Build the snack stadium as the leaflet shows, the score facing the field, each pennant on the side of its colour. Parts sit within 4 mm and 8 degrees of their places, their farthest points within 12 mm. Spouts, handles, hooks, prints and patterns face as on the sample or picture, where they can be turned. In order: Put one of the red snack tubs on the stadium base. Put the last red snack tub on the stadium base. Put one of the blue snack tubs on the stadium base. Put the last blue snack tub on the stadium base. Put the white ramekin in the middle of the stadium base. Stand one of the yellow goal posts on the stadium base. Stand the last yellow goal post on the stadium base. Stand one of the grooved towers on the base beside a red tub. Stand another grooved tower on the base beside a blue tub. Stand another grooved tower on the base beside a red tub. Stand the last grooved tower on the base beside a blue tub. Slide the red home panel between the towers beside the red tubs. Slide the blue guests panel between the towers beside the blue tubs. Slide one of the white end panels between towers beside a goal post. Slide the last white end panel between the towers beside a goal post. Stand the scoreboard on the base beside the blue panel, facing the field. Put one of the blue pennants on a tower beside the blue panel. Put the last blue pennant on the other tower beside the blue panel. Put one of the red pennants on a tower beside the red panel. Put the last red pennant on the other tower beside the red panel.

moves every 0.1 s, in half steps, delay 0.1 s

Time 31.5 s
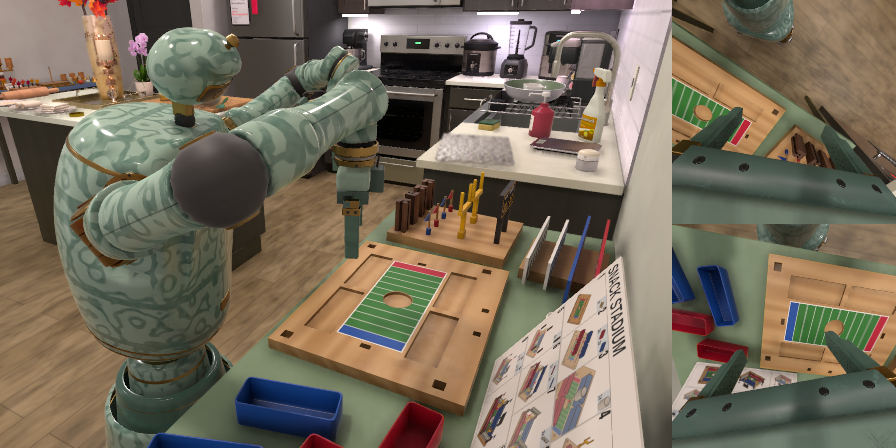C524 R507584418499600499507501600110e473536355 L500581519501600500507500600110e471542583

hold
R501498488 L498500500
R507494469
R516492442
R521488419
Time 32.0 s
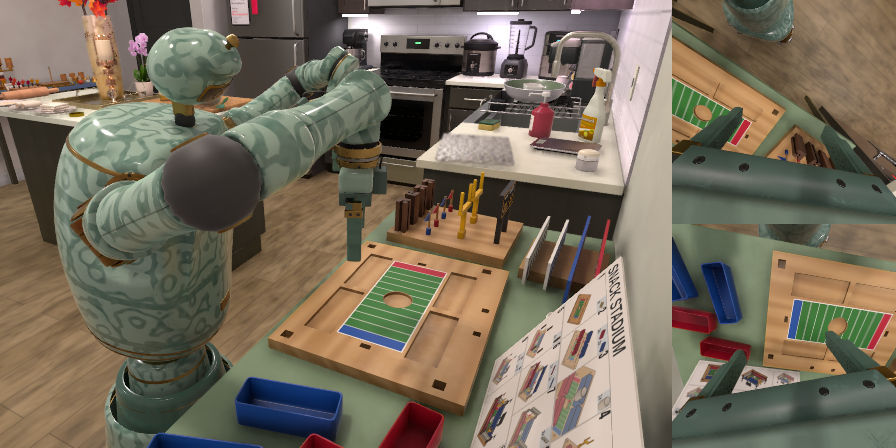C524 R508584414499600499507501600110e471536353 L500581519501600500507500600110e471542583

R524486405
R522488405
R518500424
R512514456
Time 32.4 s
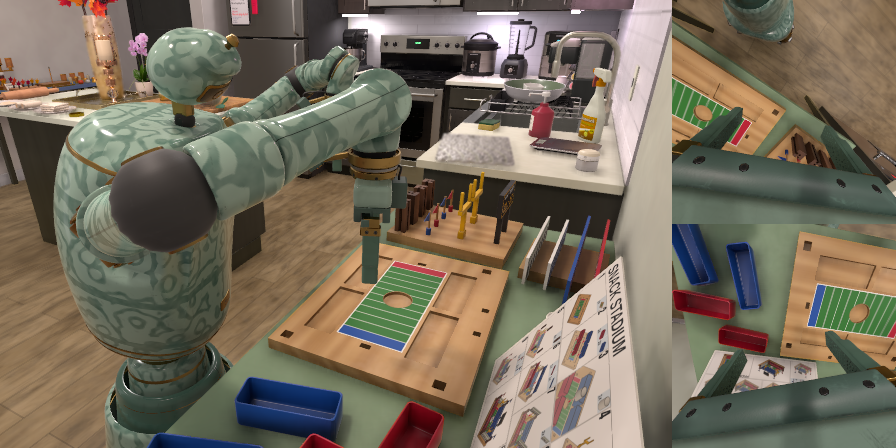C524 R513582394499600500508500600110e463537345 L500581519501600500507500600110e471542583

R506518483
R501510496
hold
R498498500
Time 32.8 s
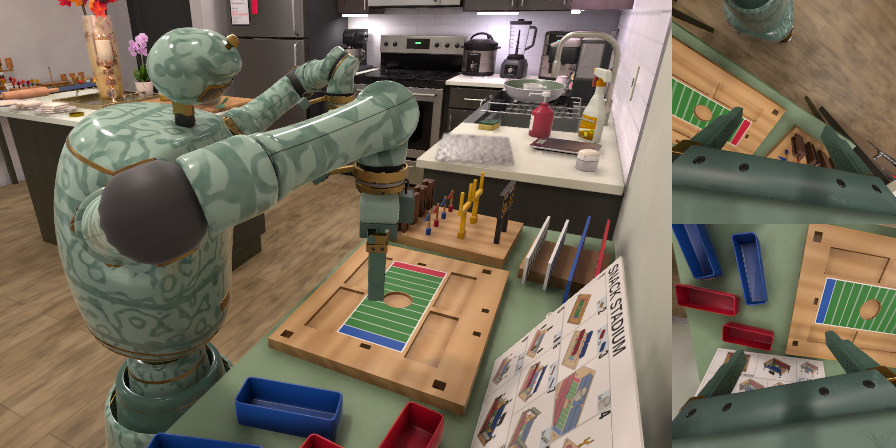C524 R514584390499600500507501600110e461539342 L500581519501600500507500600110e471542583

hold
B501505498
B503517492
B506532485
B508545479
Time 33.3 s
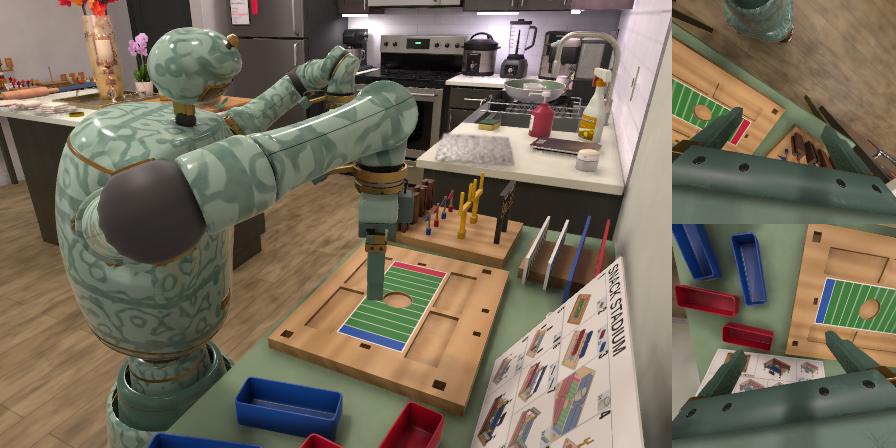C524 R514585391499600500508500600110e460539344 L501580520501600500508500600110e473542585

B509552476
L500498502 B510553475
B509548478
B507537483
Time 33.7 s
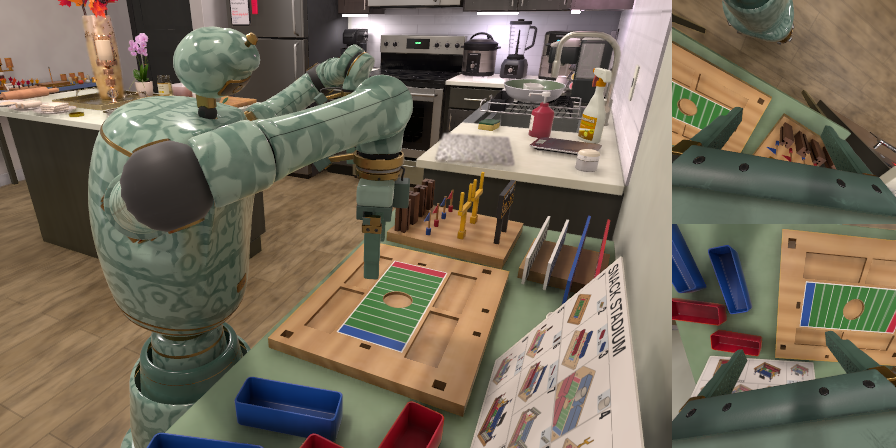C524 R515584405499600499515501599110e458539361 L510581535501600500515500599110e486542600

B504523489
hold
hold
hold
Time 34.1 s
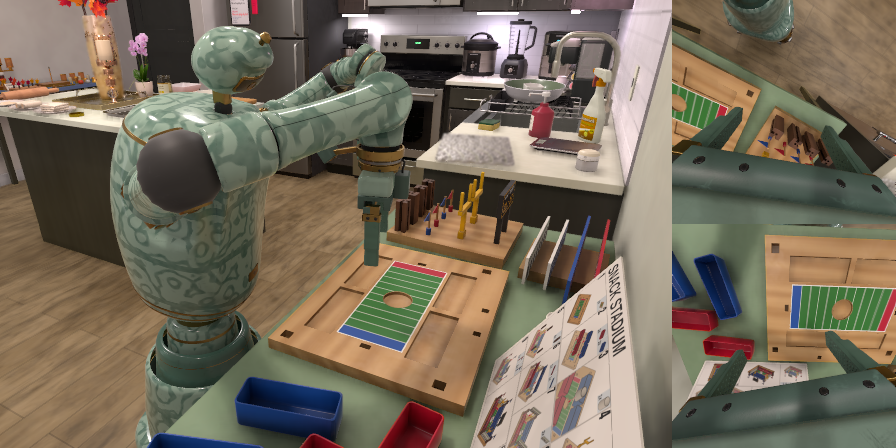C524 R516584412499600499519501598110e457539370 L516581542501600500519500598110e494542608

hold
hold
hold
hold
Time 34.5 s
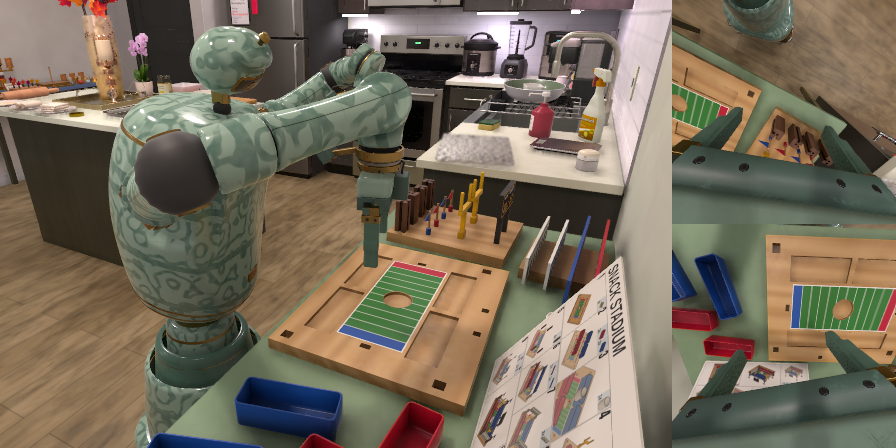C524 R516584411499600499519501598110e457539370 L516581541501600500518500598110e494542608

R501508486500514500469
R503518470500532500500
R505528454500548500500
R507534442500558500500
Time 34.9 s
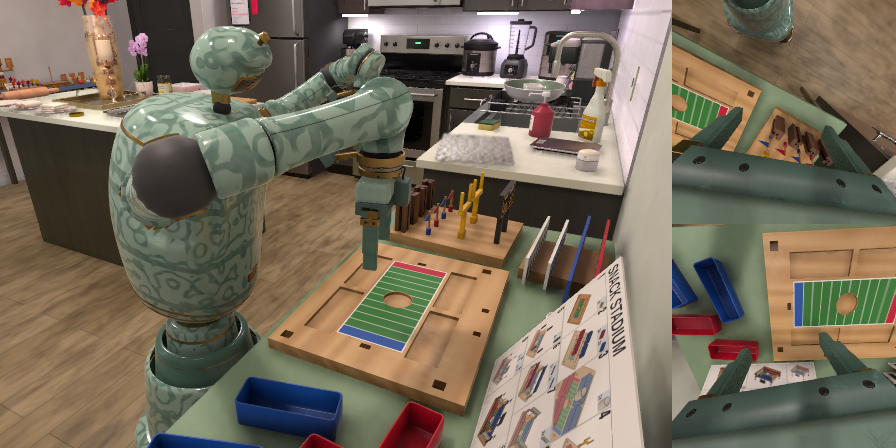C524 R516586408499600500530501596079e456541368 L516581541501600500518500598110e494542608

R508536438500562498500
R508536438500562498500
R508536440500562500500
R508538440500562500500
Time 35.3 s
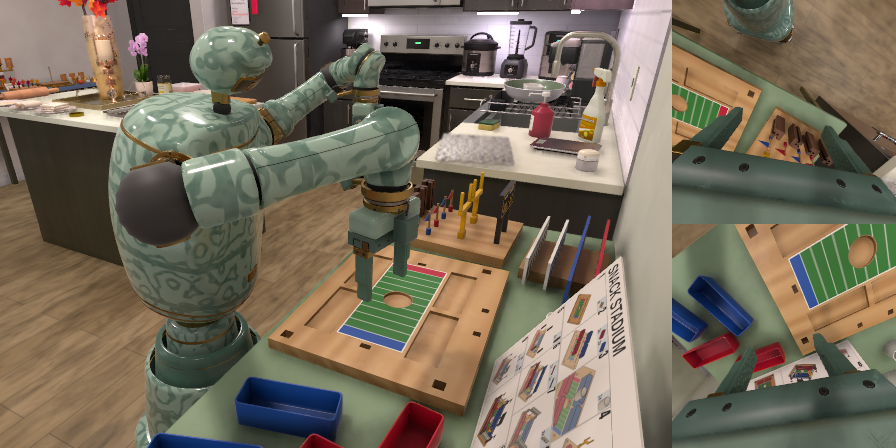C524 R518594395500600500568500573079e452547364 L516581541501600500518500598110e494542608

R508536440498562500500
R508536438498562500500
R508536438500562500500
R508536440500564498500
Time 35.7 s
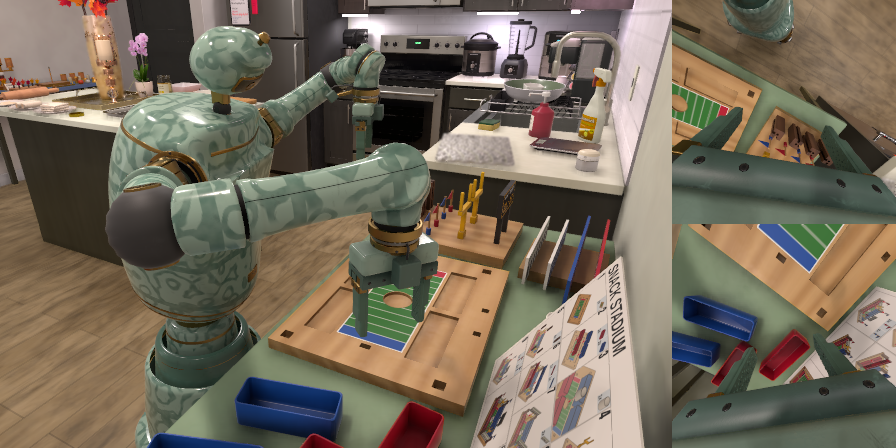C524 R520602382499600500594501534079e450552362 L516581541501600500518500598110e494542608

R508536440499562498500
R508536440500562500500
R508536440500562500500
R507540442500560500500
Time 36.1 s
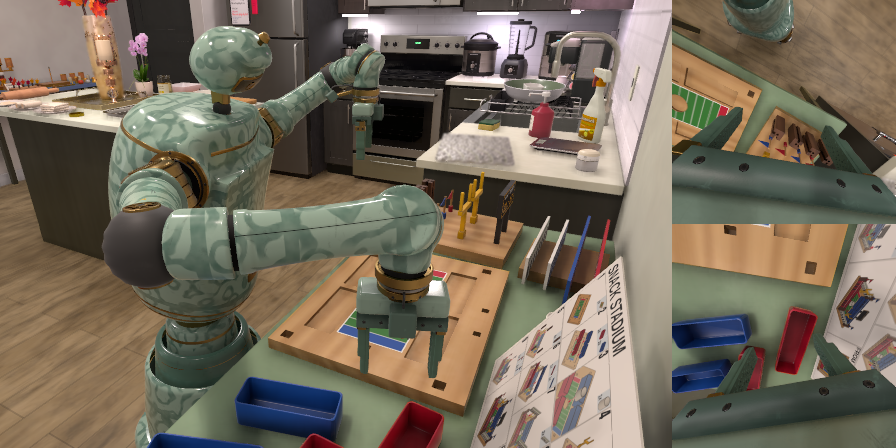C524 R522611369500600500599500486079e449557361 L516581541501600500518500598110e494542608

R506552450498550500500
R504560464498536500500
R503554480500520498500
R501542494500508498500
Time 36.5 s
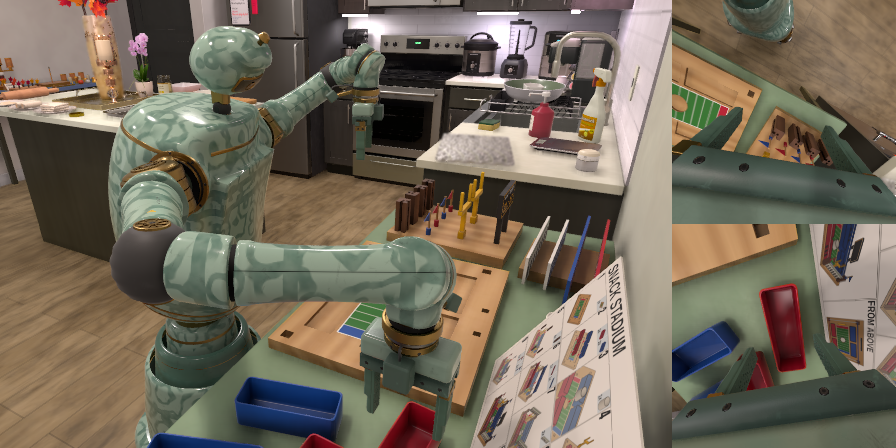C524 R523622358499600500587501451079e451563360 L516581541501600500518500598110e494542608

R500522500
hold
R500500500
hold
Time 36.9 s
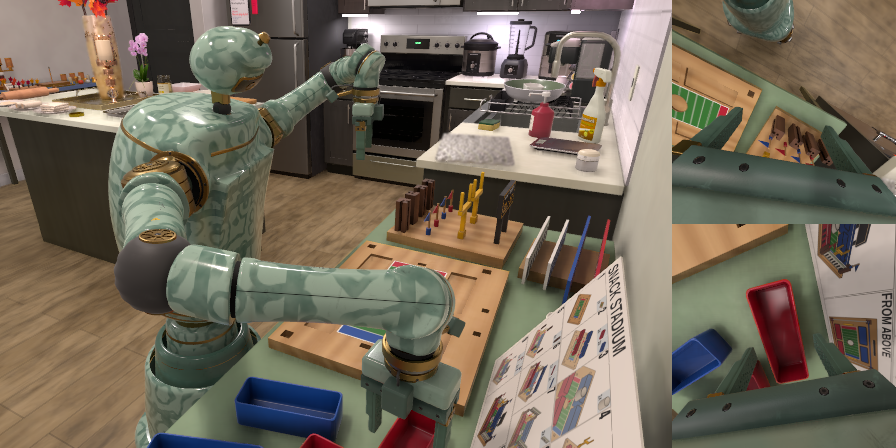C524 R523628357500600500585500448079e451565360 L516581541501600500518500598110e494542608

R498500501
R497510503
R497522505
R499532504
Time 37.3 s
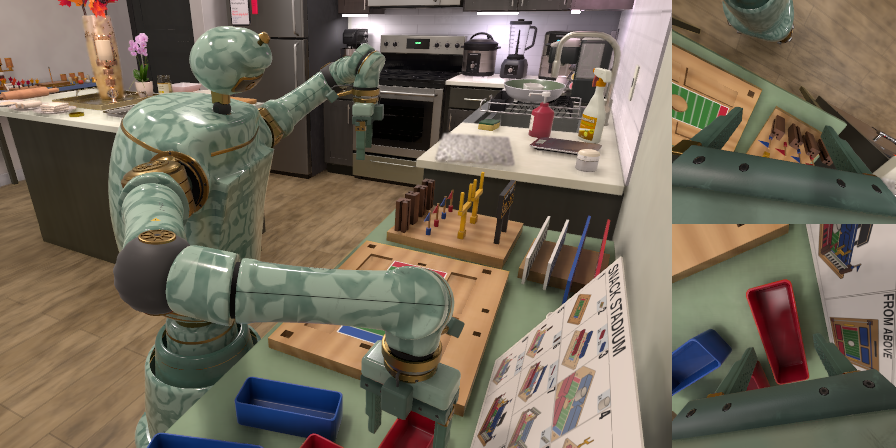C524 R523629357500600500585500448079e451566360 L516581541501600500518500598110e494542608

R500534502498498500500
R500528500
R498520500500500500476
hold
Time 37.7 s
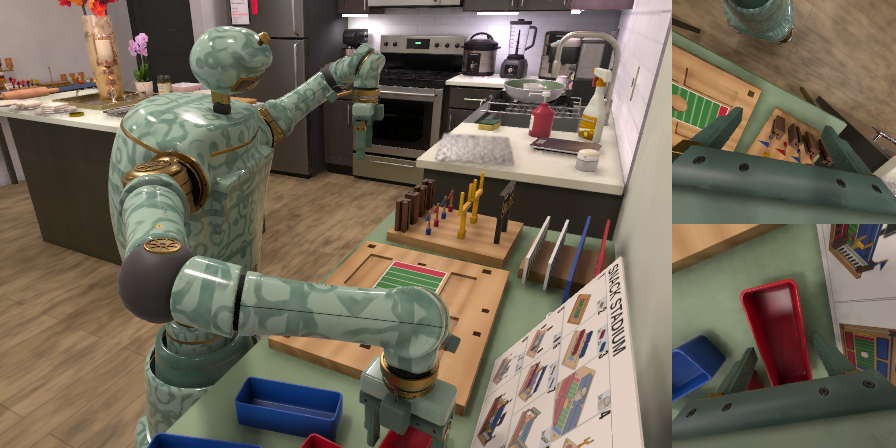C524 R523636358500600499586500449079e451568360 L516581541501600500518500598110e494542607

hold
hold
R500498500
R500482502
R499458504
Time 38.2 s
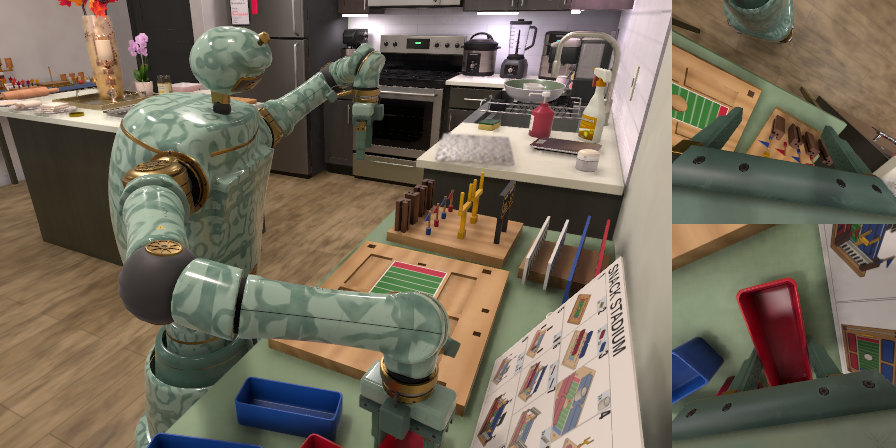C524 R523637358500600500586500448057e451569360 L516581541501600500518500598110e494542608

R499434514
R497422530
R497444567500498500500
R495476601e505486503
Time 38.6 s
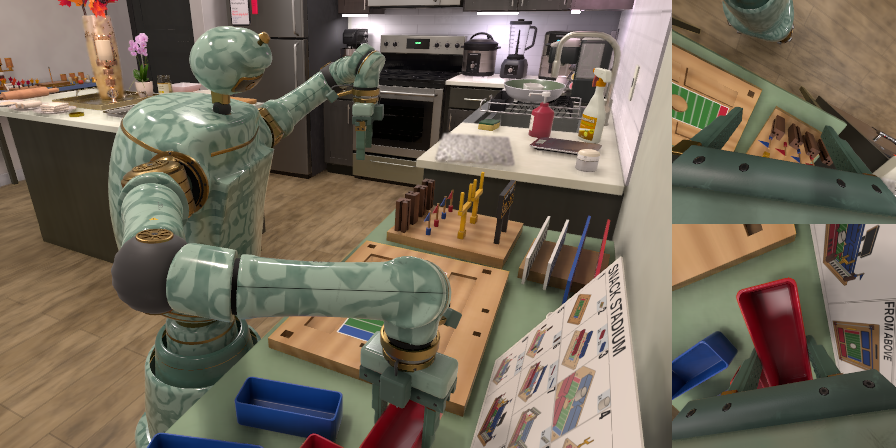C524 R523625361500600500586499448057e450564360 L516581541501600500518500598110e494542608

R494494616500498500500e517488508
R493498618500496500500e522496509
R493498619e534498514
R495500620
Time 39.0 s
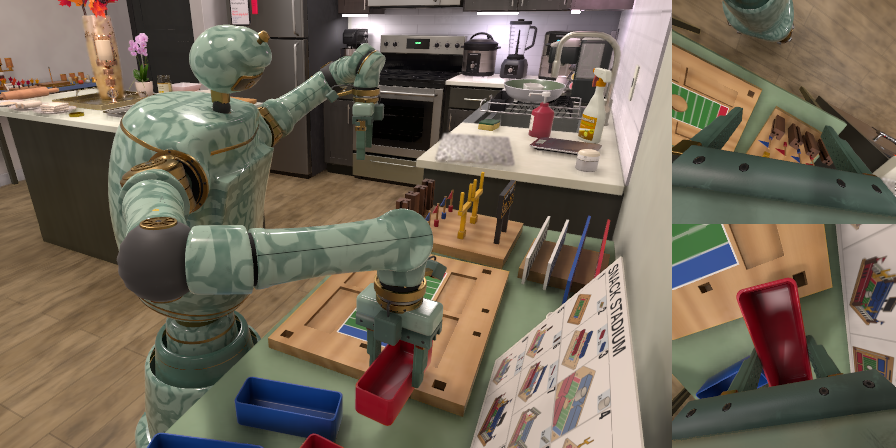C524 R522621384501600499587499450057e453562361 L516580541501600500518500598110e494542608

R495498620502498500500
R493498619502496500500
R493498619
R495500620502498500500
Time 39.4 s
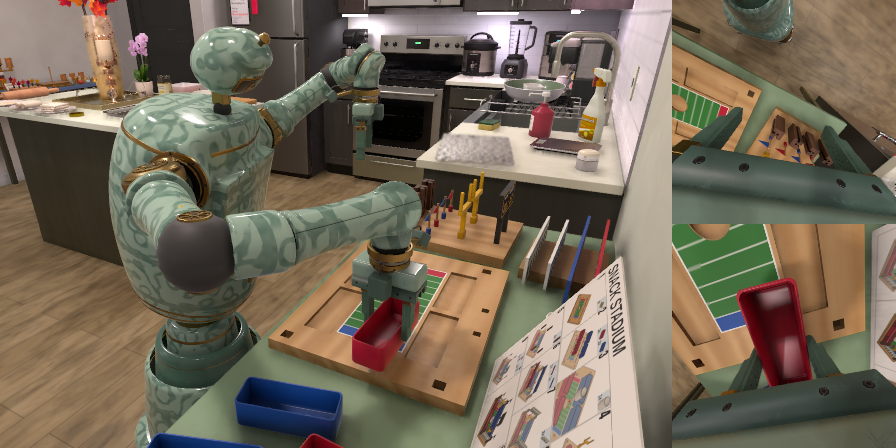C524 R521621410500600499588499452057e463561366 L516580541501600500518500598110e494542607

R494498622
R493498619500496500500
R493498619
R495498618502498500500
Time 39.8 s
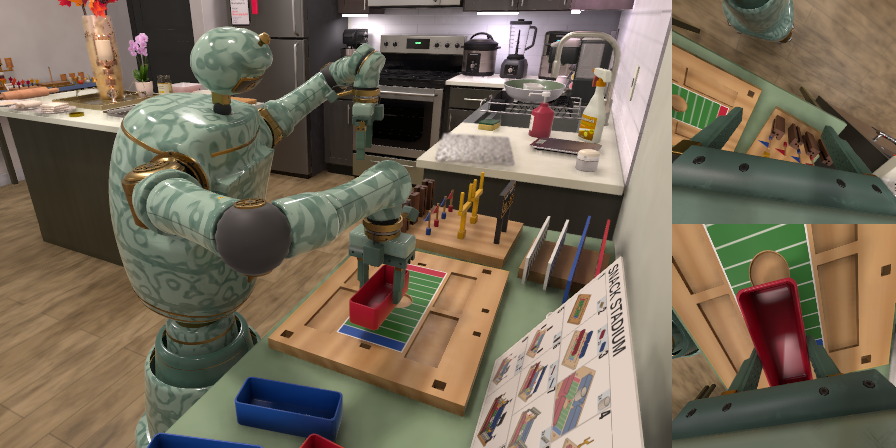C524 R519621436500600499588500453057e477561377 L516581541501600500518500598110e494542607

R495498620502498500500
R495500620502496500500
R495498620
R494500612
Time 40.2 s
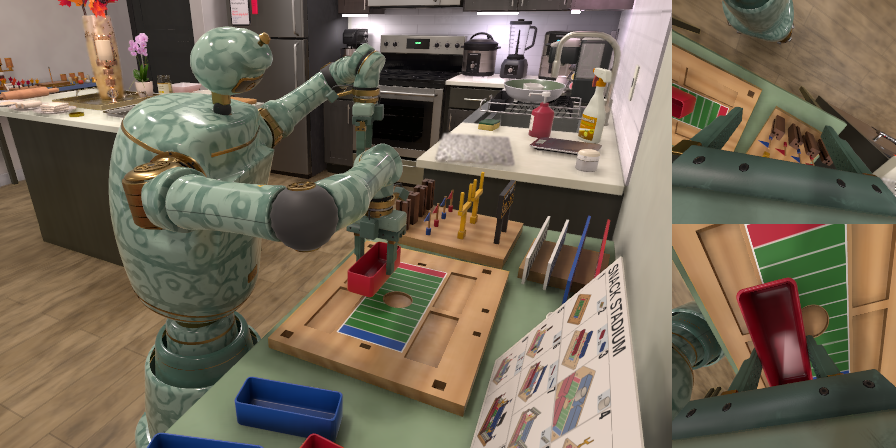C524 R518621462500600499589500455057e491562395 L516581541501600500518500598110e494542607

R495514593502498499500
R496528569
R498536536500498500500
R499536512
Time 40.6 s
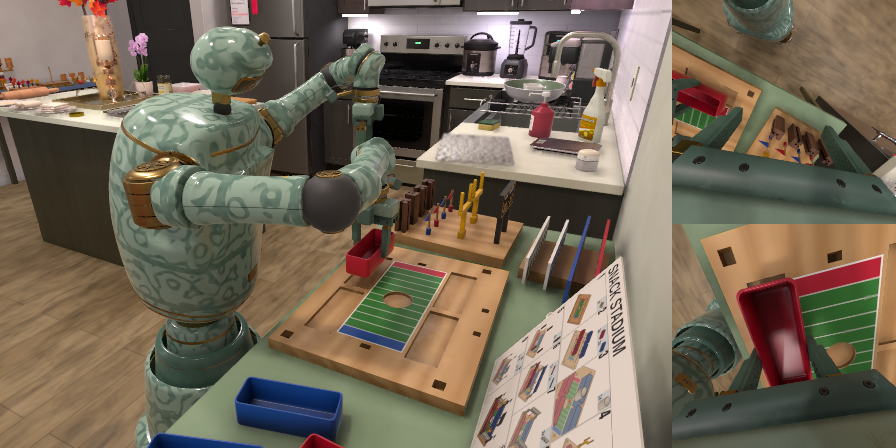C524 R517624482500600500590500456057e498564412 L516581541501600500518500598110e494542607

R500522502
hold
hold
hold
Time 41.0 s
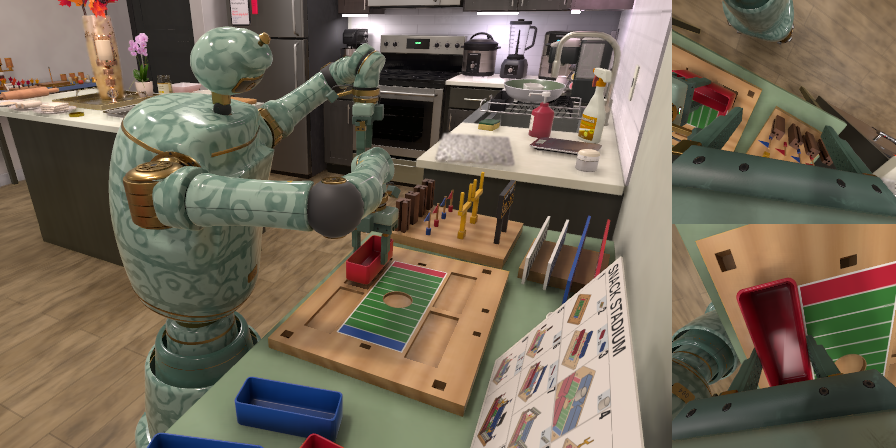C524 R517629483500600499590500457057e499567414 L516581541501600500518500598110e494542607

hold
R496504499502500500500
R496510501
R496512501
R498510500
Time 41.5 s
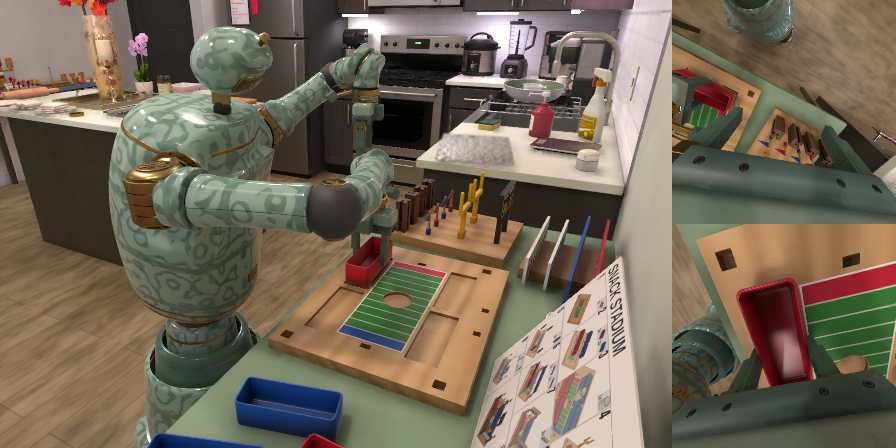C524 R517631484500600500590501457057e499568413 L516581541501600500518500598110e494542608

R500510500
R500512500
R498508500
R498504500
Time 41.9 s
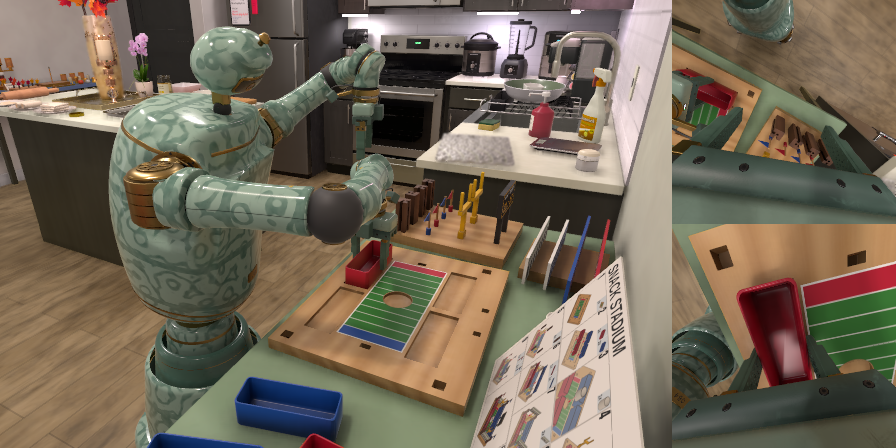C524 R517633484500600500590500457057e499570413 L516581541501600500518500598110e494542607

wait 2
R498502500
R498502500500500500514
hold
R498500500
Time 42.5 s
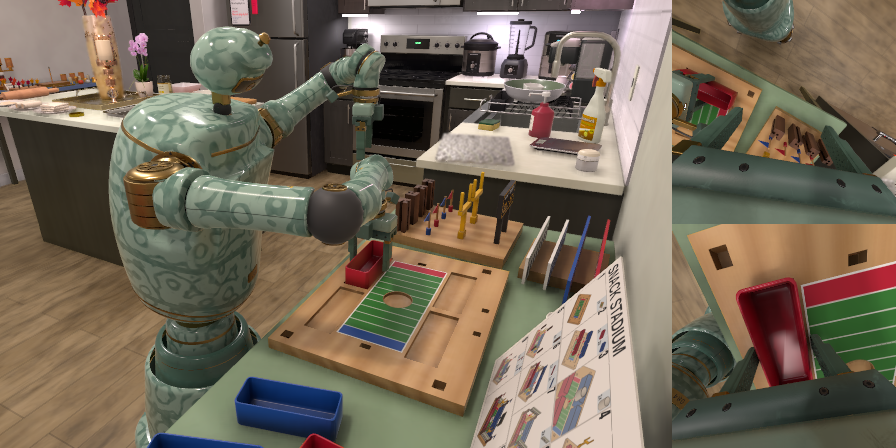C524 R517633484500600500590500457071e499570413 L516581541501600500518500598110e494542607

hold
R500494500
R500478500
R498460500
R498446500
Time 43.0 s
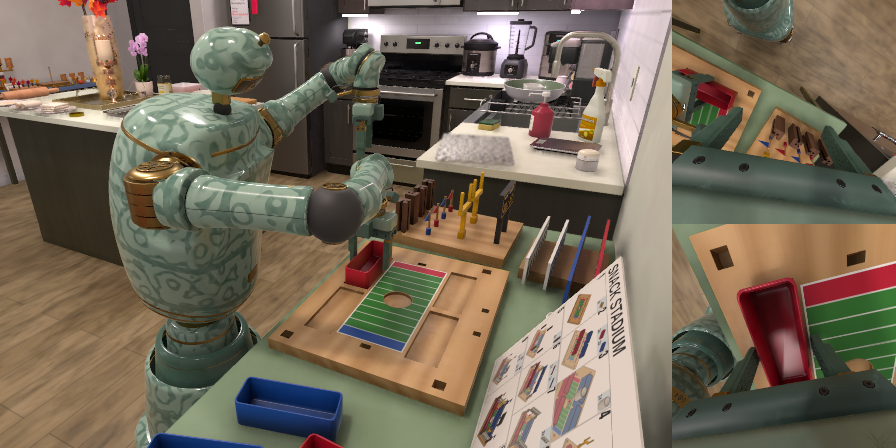C524 R517632484500600500590500457071e499569413 L516581541501600500518500598110e494542607

R496438493500500500508
R490452455
R483472414500502500500
R481488389
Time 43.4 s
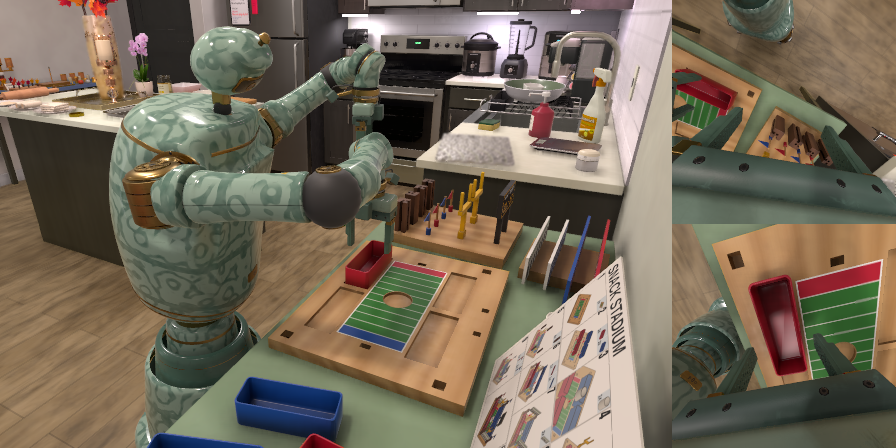C524 R516620480500600500590500457079e497562409 L516581541501600500518500598110e494542607

R478496382e445502395
R475498379
R475498377498502500500
R476500375
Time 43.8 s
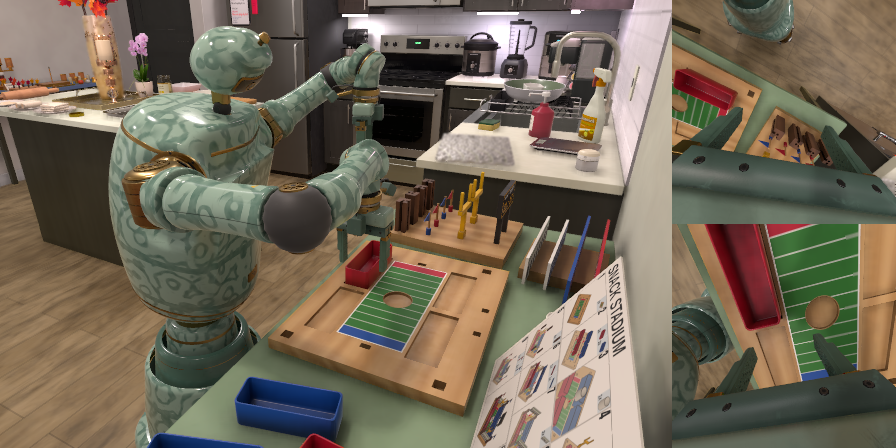C524 R511619455500600501590500456079e485561386 L516581541501600500518500598110e494542608

R476500375500502502500
R477498378500502502500
R477498380
R475500377498502501500
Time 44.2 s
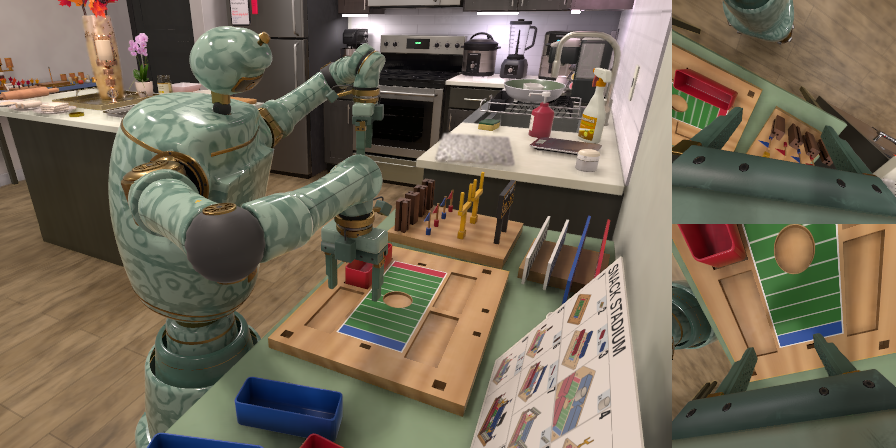C524 R507618429500600501589500455079e465561368 L516581541501600500518500598110e494542608

R475500377
R475500377498502500500
R476498375498502500500
R475498377
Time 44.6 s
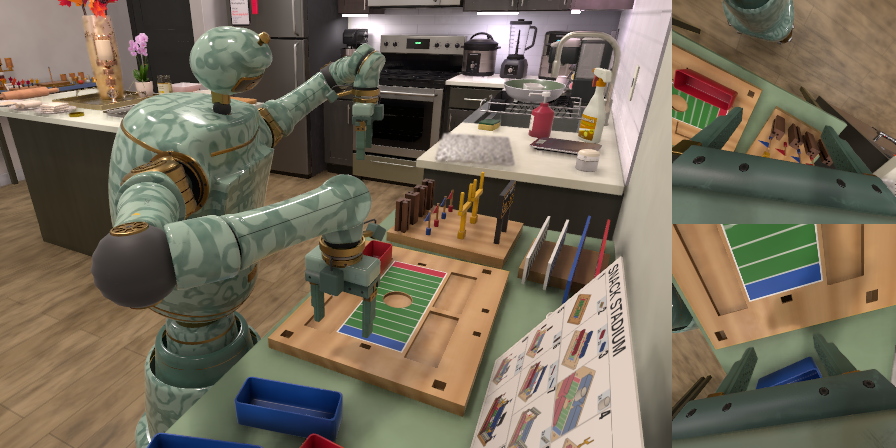C524 R502618402500600501589500454079e443563358 L516581541501600500518500598110e494542608

R478498376498502501500
R477500378
R476500375498502500500
R475500377498502500500
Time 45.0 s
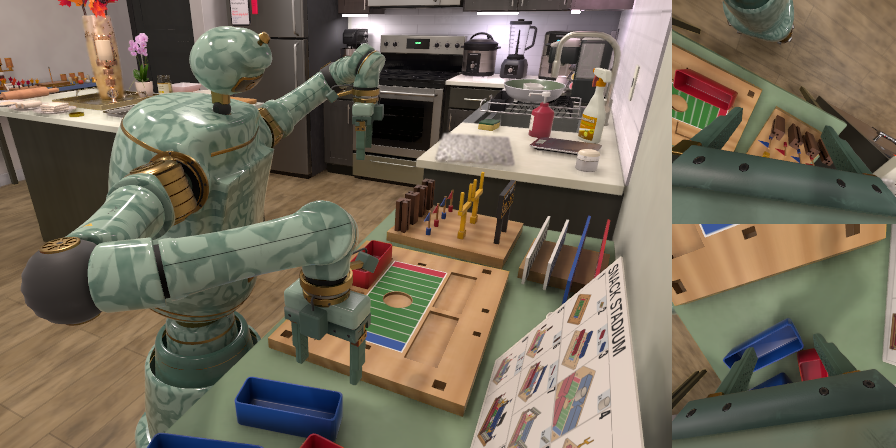C524 R497618376500600501588500453079e427566355 L516581541501600500518500598110e494542608

R476502382
R482520401498502501500
R488538429
R493546459
